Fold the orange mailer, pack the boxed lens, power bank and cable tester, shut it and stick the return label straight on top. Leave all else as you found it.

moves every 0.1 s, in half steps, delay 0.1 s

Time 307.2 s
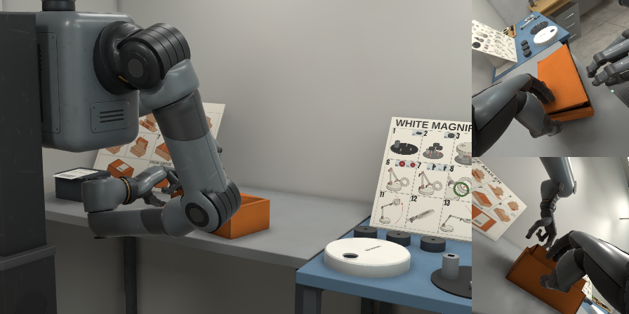C511 R460600651555565553546424546036t517522623i526571625m506577625r487540567e491581556 L477596683480598495413484546045t517485623i526426624m506421625r487460566e385562668

R505468458494496508500i500501500m500499500r500500501 L481514482501500504500
R503478473496498504500i500502501m500499501r500500501 L484518485501500504500i500496501
R501490489 L488522489501502504500i500496501
R500498497497500500500m500498500 L492524494501502504500
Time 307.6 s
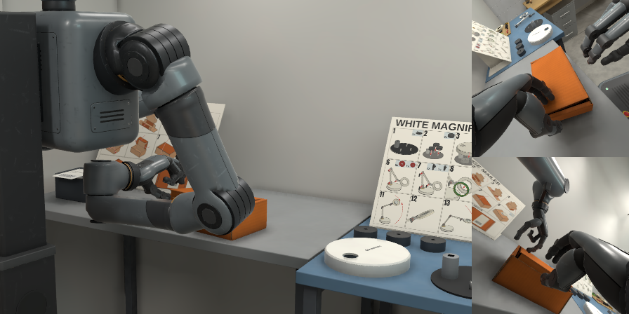C511 R462593642549571551549429551032t517524623i526571624m506573624r487540567e496579548 L473598679477597497414481547046t517485623i526423624m506422624r487460566e381563666

L496524496i500500499m500498501
L494528497500498503500m500497502
Li500499500m500495502
Lm500493503
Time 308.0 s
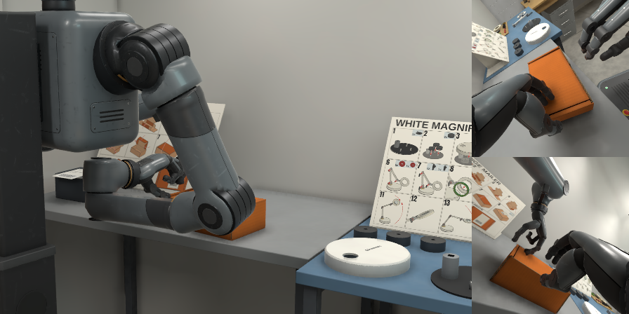C511 R462593641549571550549430552031t517523623i526571625m506571624r487540567e496579548 L473600678478597498414481548043t517485623i526423624m506426622r487460566e381564666

Lm500492504
Lm500491504
Li500497501m500490504
Lm500489504
L493526501i500497501m500488504
Li500497501m500487504
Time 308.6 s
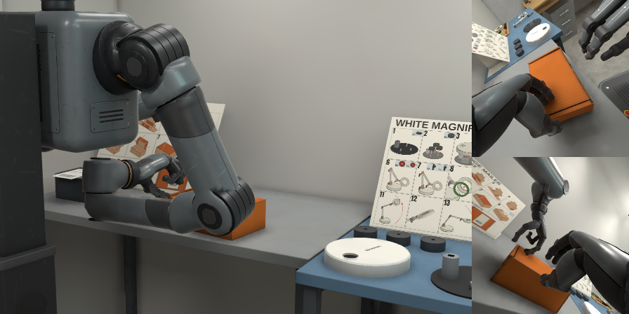C511 R461593641549571551549430551031t517523623i526571625m506570624r487540567e496579548 L472600678478598498414482547044t517485623i526423624m506426623r487460566e380564666

Li500496501m500486505
R503502506 Lm500485505
Lm500484505
Lm500484505
Lm500483505
Lm500482505
L494520500t500499500i500501500m500495502
L494506500t500493500i500504500m500501501r500500499
